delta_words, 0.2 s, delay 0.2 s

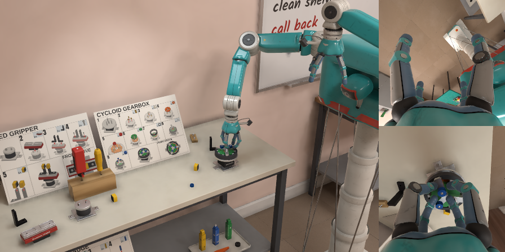R 180 1049 1861, 0 100 0, -57 0 -82, 28, tips 0 -21 123, 21 0 123, 0 21 123, -21 0 123. L 453 544 1434, 0 100 0, -53 0 85, 126, tips 0 73 123, 73 0 123, 0 -73 123, -73 0 123. Base. Camera 1151, -1 45 89, 100 1 0

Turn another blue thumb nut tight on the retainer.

R down 1 near 1 ccw 2 close 5t500504500i495500500m500496500r505500500 L right 0
